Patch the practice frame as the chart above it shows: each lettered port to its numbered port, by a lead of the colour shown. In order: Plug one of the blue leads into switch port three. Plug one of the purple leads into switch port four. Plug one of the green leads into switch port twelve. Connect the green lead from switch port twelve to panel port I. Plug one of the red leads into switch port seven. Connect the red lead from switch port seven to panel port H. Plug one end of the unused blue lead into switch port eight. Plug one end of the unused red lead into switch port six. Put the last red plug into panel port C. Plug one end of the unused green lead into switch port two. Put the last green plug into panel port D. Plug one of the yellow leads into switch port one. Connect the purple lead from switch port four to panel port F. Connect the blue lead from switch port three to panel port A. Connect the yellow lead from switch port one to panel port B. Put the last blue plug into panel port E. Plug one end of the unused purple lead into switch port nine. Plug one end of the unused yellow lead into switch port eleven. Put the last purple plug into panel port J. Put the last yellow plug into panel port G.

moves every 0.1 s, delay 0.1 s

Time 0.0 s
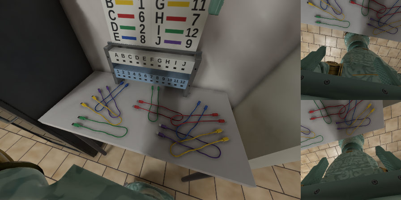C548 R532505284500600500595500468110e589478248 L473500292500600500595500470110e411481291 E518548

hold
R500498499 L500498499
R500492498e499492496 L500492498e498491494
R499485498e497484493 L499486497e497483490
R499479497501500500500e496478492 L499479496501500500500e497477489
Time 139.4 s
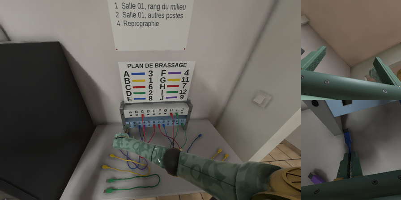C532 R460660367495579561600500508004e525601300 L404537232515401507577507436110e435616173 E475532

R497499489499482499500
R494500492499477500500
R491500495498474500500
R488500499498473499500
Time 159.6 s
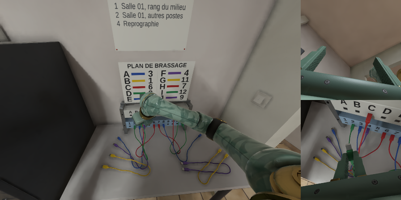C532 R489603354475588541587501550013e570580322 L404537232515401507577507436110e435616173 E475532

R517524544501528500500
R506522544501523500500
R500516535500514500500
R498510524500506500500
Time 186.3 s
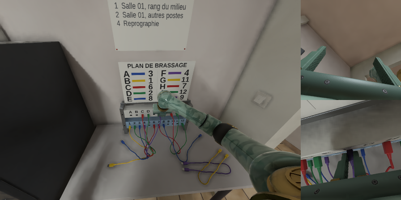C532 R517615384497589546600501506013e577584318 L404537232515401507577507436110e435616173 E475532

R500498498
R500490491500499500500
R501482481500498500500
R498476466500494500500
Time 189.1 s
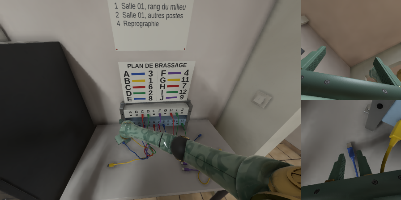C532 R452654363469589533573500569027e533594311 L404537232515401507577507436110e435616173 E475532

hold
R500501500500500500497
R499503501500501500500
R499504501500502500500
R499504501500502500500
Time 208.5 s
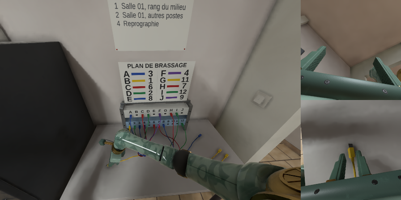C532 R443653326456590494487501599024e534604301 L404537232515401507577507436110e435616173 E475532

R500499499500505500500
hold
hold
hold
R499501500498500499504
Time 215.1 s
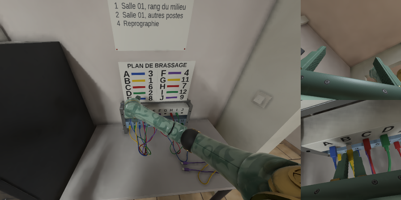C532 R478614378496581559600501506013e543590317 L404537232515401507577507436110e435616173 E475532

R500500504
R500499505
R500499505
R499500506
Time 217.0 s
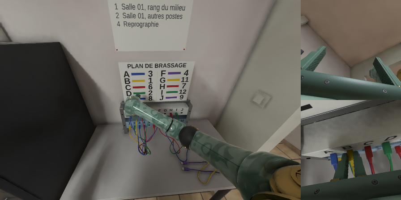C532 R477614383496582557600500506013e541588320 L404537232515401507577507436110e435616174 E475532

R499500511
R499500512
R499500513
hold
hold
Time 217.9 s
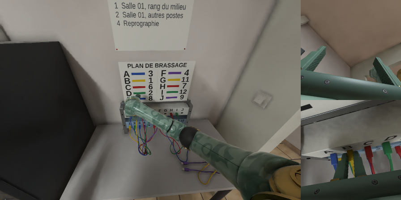C532 R477614381496581558600500506013e542588318 L404537232515401507577507436110e435616173 E475532

hold
hold
R500500499500500500511
R501498499
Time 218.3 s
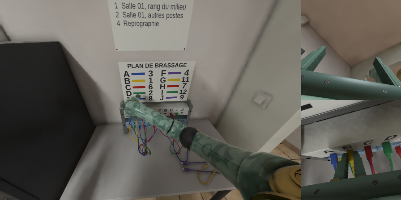C532 R477614381496581559600501506014e542589318 L404537232515401507577507436110e435616173 E475532

R504488495
R510477490e508498502
R524466489
R537458490
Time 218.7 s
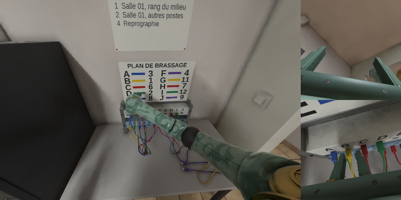C532 R482606378496580559600501506024e546589318 L404537232515401507577507436110e435616173 E475532

R548459493499501500500
R553463497499502500500
R557469499498505499500e532494504
R560475499497508499500e546480509
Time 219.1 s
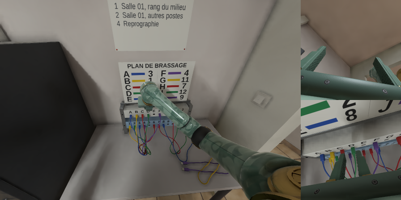C532 R503590376497581558600501503024e558588319 L404537232515401507577507436110e435616173 E475532

R563483500496510499500e562465510
R566492500495512499500e567463503
R566505500495512500500e559477491
R563515500495512501500e550492482
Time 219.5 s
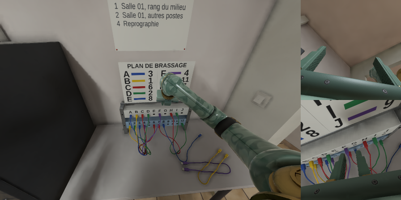C532 R530586376506584554599501487024e584576320 L404537232515401507577507436110e435616173 E475532

R559524500495512501500e542501477
R556531500495512500500e536503475
R553537500495512500500e532504474
R549541500495512501500e527504475
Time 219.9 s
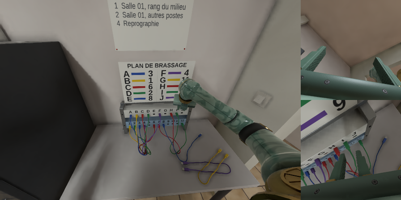C532 R554599376514588545595501470024e600577309 L404537232515401507577507436110e435616173 E475532

R545545500496512501500e522505476
R543547500496512501500e516510477
R541549500496512502500e510513479
R539551500496512502500
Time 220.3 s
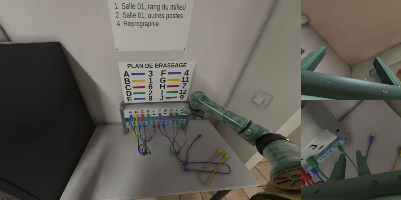C532 R571617376518591538590501456024e606579301 L404537232515401507577507436110e435616173 E475532

R538552500497512502500
R536552500497512502500
R532551500497511502500
R527549500497509502500
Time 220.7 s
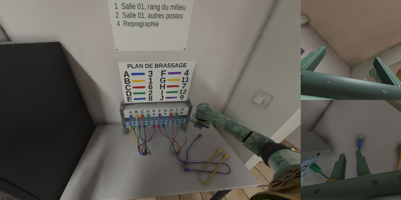C532 R587639376521593530580501441024e608584295 L404537232515401507577507436110e435616173 E475532

R518540500498506501500
R510527500499503501500
R503513500
hold
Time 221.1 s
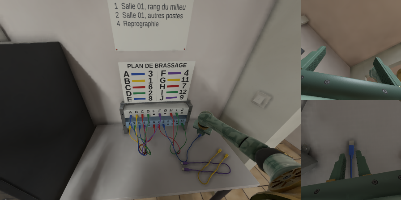C532 R595655376521594525576500435024e605590294 L404537232515401507577507436110e435616173 E475532

R499500500
hold
hold
R500502500
R501504501
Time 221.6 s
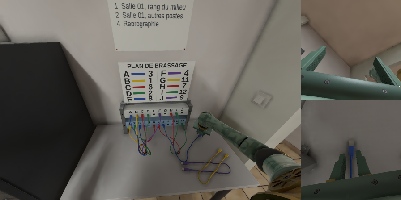C532 R594655376521594525576500435024e604590294 L404537232515401507577507436110e435616173 E475532

R501505501
R501504501500499500500
R502504501
R502505501
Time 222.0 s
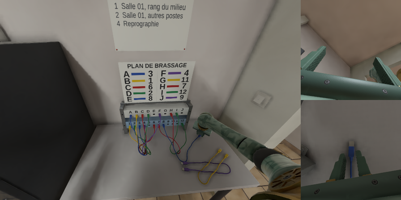C532 R595657376521594525576500435024e604590294 L404537232515401507577507436110e435616173 E475532

R501505501
R501505501
R501505501
R501505501
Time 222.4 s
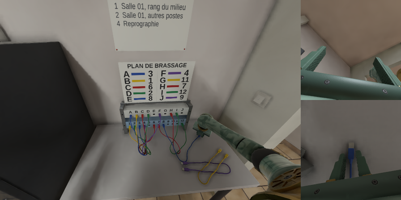C532 R596659377521594525576500435024e603591294 L404537232515401507577507436110e435616173 E475532

R500504501
R500504500501500499500
hold
R500501500500500500500
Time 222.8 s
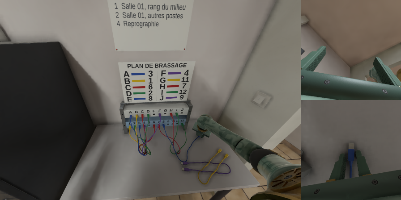C532 R596661377522594526576500435024e602592295 L404537232515401507577507436110e435616173 E475532

hold
R500499500500500500476
hold
hold
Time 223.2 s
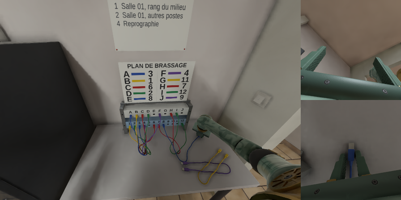C532 R596661377522594526576500436013e601592295 L404537232515401507577507436110e435616173 E475532

hold
hold
hold
R500491500
R499481500500499500500
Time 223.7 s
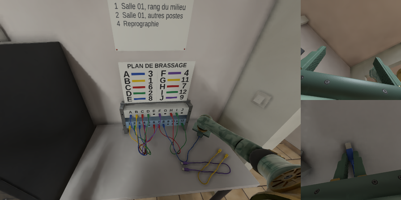C532 R596661377522594526576500436013e602592295 L404537232515401507577507436110e435616173 E475532

R496470499500496500500
R493462498500494500500
R490458498499493500500
R487458498499492500500
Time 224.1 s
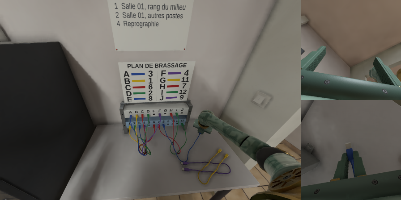C532 R594647377520594528580500440013e608586294 L404537232515401507577507436110e435616173 E475532

R485458498500491500500
R483458497500491500500
R482460497499491500500
R480460498499491500500
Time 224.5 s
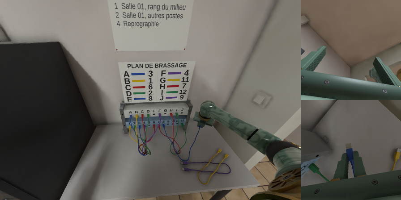C532 R587630376517594530587500451013e611579296 L404537232515401507577507436110e435616173 E475532

R479461498499491500500
R478462497500491500500
R477463497500491500500
R476463496500491500500
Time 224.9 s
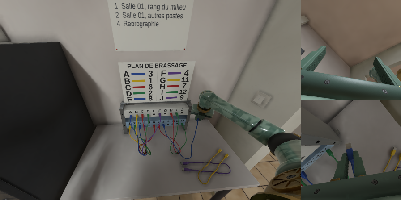C532 R578613375513594532593500463013e611573300 L404537232515401507577507436110e435616173 E475532

R474464497499491500500
R472466497499491500500e488496516
R470468497500492501500
R468471496500492501500
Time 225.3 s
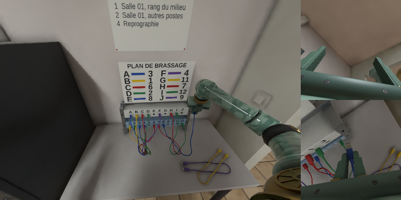C532 R566598374508594533597500476013e607570306 L404537232515401507577507436110e435616173 E475532

R465474495500491500500
R463478495500491500500
R460485495500491500500
R458493495500491500500e474503518
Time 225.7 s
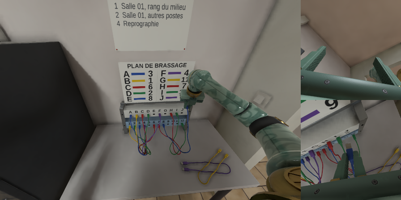C532 R553589373505594534599500486013e602567312 L404537232515401507577507436110e435616173 E475532

R458502495500491500500e472509515
R458509496499491501500e472513512
R461516496500493501500e473517508
R463522496500494500500e473519505
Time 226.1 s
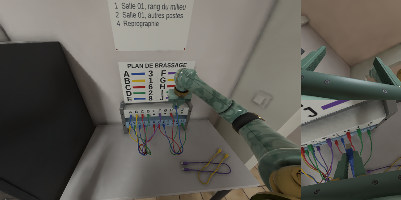C532 R533589371500594533600500501013e587572320 L404537232515401507577507436110e435616173 E475532

R465526497500496500500e473522502
R467528499e472523499
R469530502e472524497
R471530505
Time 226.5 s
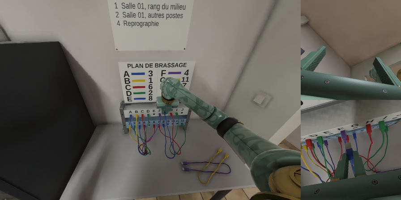C532 R518601370498594533600500506013e575581320 L404537232515401507577507436110e435616173 E475532

R475530510
R479527515
R487519516
R494511514
